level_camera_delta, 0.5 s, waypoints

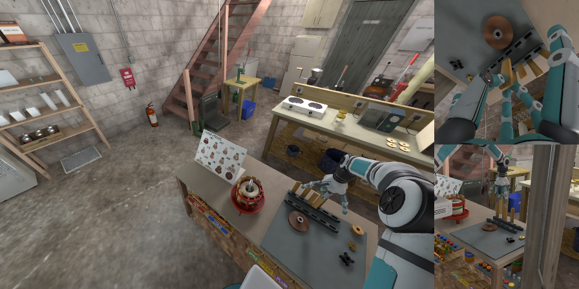R 570 710 404, 0 100 0, 71 -1 70, 8, tips 0 -12 146, 99 -32 140, 7 10 146, -7 10 146, -97 -31 141. Base. Camera 954, 0 66 75, 100 0 0

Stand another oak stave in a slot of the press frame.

R361456513499489501492t500510495i491503505m495492495r505493495l508503504 B500500500
